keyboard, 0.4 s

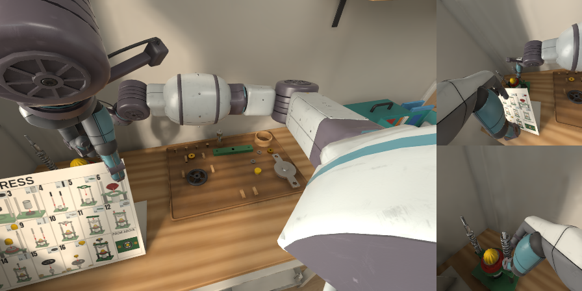R -403 430 489, -47 83 -31, -53 2 85, 6, tips 21 39 153, 24 75 154, 9 55 79. L -210 253 248, 0 100 -1, 79 0 -62, 46, tips 21 -12 153, 21 -103 155, 8 -54 93. Base. Head -52 42. Camera 639, 0 66 75, 100 0 0

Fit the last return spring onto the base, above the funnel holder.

R> f42 x6 L> x1
